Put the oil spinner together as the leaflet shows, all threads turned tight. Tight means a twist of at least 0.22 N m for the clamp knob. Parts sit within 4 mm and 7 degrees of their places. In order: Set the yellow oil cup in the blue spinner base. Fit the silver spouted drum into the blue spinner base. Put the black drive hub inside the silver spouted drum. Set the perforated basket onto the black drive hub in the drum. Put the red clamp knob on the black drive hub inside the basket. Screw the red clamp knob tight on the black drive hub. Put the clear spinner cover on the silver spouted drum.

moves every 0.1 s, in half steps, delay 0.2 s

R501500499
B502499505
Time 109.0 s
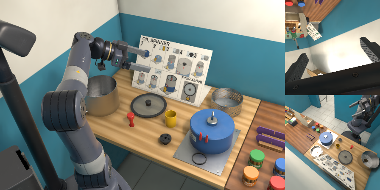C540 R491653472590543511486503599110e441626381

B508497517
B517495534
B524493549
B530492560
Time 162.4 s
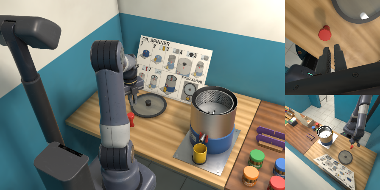C540 R468737510501600499587500549010e462626443

hold
hold
R501498499500500500500
R500500497500500500540
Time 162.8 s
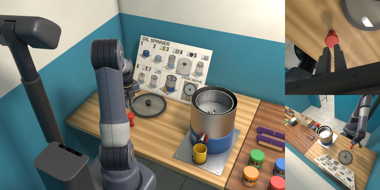C540 R464741511500600500584500554010e461628447

R500510497500500500540
R500522497500500500536
R500532497
R500536497500502500500
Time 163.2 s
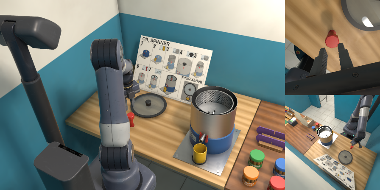C540 R464743511500600500584500554030e461628448

R501542496
R500546497
R501546499501500501500
R501540499
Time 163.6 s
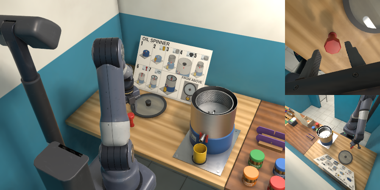C540 R464752511501600499585500553052e461630453

R501524499
hold
hold
hold
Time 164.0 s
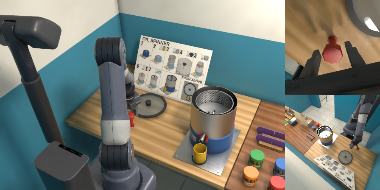C540 R464759511500600500585500553052e462633459

R501500499500500500460
R501500499500500500460
R501498499500500500460
R500498497500500500460
hold
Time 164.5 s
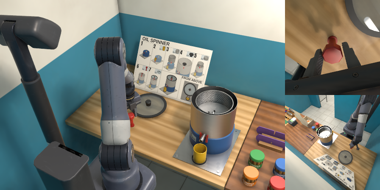C540 R464759511500600500585500553037e462633460

hold
R501482499
R503450500
R508418497500498500500
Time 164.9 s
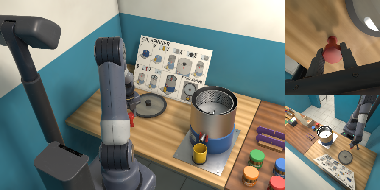C540 R464758511500600500585500553034e462633459

R516400493500494500500
R527394490500490500500
R540396486500486500500
R554400483499482499500
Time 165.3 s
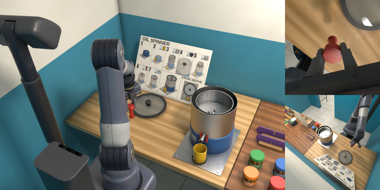C540 R466740510500600500583500555034e461628447

R562410480499480499500
R572416476500476500500
R579424475500472500500
R586432473499470499500
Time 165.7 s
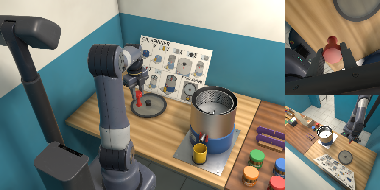C540 R478720506500600500575500567034e462624433

R591442472499470499500
R595446470499468499500
R599450469499466499500
R599456469499464499500
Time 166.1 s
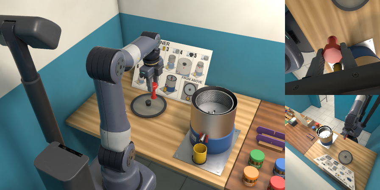C540 R497705501500600500558500582034e463624427

R599460469500464500500
R602462469500464500500
R603464468499464499500
R603468468500464497500
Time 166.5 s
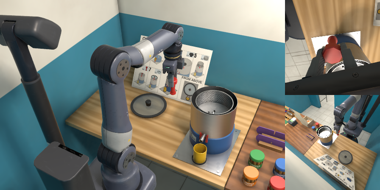C540 R516697495500600500537500593034e466624428

R603472468501464499500
R605480466500464500500
R605494469499464499500
R589520473499468499500
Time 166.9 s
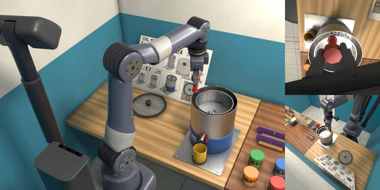C540 R541689487500600501508499600034e474625432

R558554482500478500500
R530574490501488499500
R510580496
R499572499
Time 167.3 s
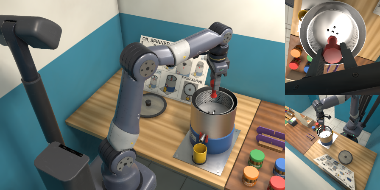C540 R557694483500600501489499599034e486629436

R497564500
R497544500
R497520500
hold
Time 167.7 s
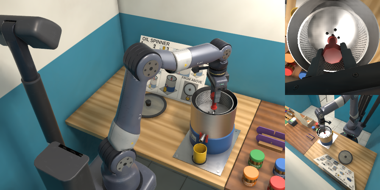C540 R558711482501600501487499599034e489630438

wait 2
R501500499
R501506499
R500510500
R500510500
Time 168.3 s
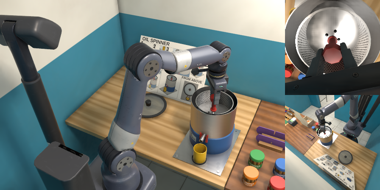C540 R558712482501600501487499599034e489630438

R500510500
R500512500
R499512499
R500512500500500500500
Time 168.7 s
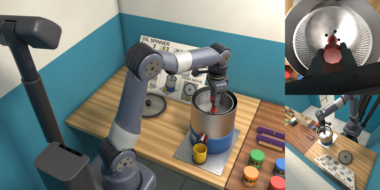C540 R558714482501600501487499599034e490631438

R500510500
R500510500
R499508499
R500508500
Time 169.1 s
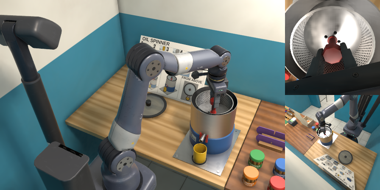C540 R558718483500600501487499599034e491631439

R500498500
hold
R500498500500500500500
hold
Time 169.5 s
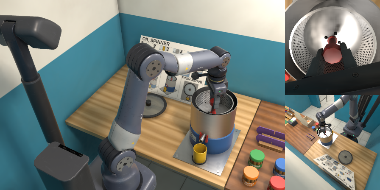C540 R558718482500600501487499599034e491631439

hold
R500500500500544500500
R500500500500590500500
R500500500500606500500
R500500500500608500500
R500500500500606500500
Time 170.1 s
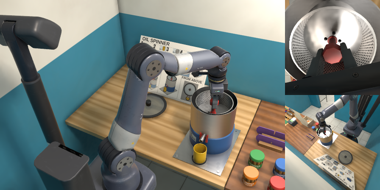C540 R558718482500600501509499600034e491631439

R500500500503606500500
R499500499503608500500
R500500500500608500500
R500500500501606499500
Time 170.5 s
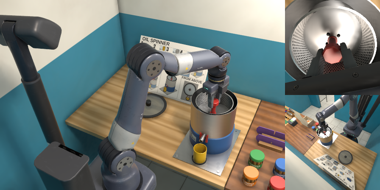C540 R558718482500600500583500555034e491631439

R499500499501608499500
R499500499501608499500
R499500499501608499500
R499500499501608499500
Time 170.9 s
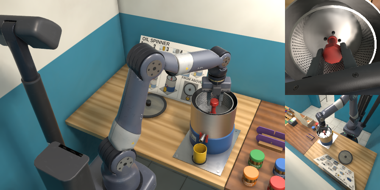C540 R558718482500600500599500488034e491631439

R499500499501608499500
R499500499501608499500
R499500499501608499500
R499500499501608499500
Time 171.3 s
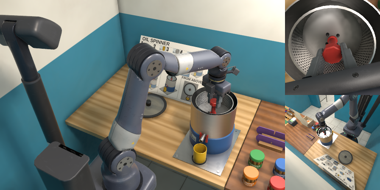C540 R558718482500600500552500414034e491631439

R499500499501608499500
R499500499501608499500
R500500500501608499500
R500500500499608499500
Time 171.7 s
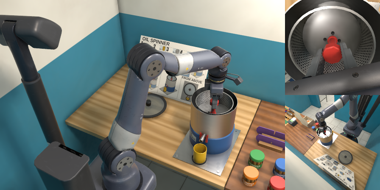C540 R558718482500600501474501403034e491631439

R500500500499608499500
R500500500500606497500
R500500500499608499500
R500500500500608500500
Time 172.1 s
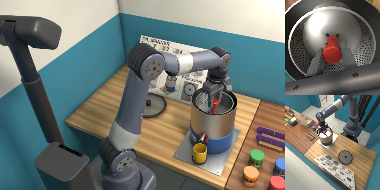C540 R558718482500600501413500451034e491631439

R500500500499608499500
R500500500500608500500
R500500500500600500500
R500500500500562500500
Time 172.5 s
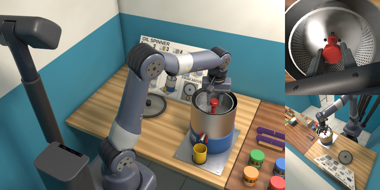C540 R558718482500600501404500529034e491631439

R500500500500524500500
hold
hold
R500500500500498500511
